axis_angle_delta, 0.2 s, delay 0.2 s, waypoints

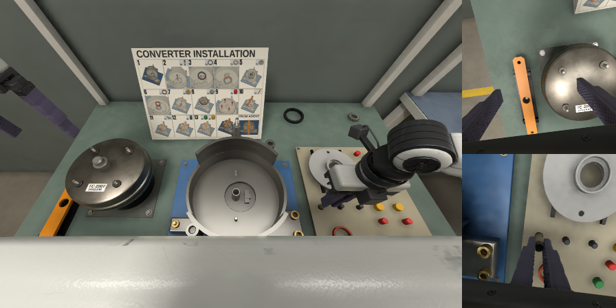R 281 -269 55, 0 0 -100, -1 -100 0, 13. L 399 435 213, 0 0 -100, -1 -100 0, 128. Base. Head 0 57. Camera 140 0 515, 54 0 -84, 0 -100 0

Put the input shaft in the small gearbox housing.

right position: 0.1 0.1 3.2; rotation: 0.33 -0.94 0.03 0.2; gripper: 0.0
left rotation: -0.83 -0.03 0.56 0.8
head: 0.1 0.0
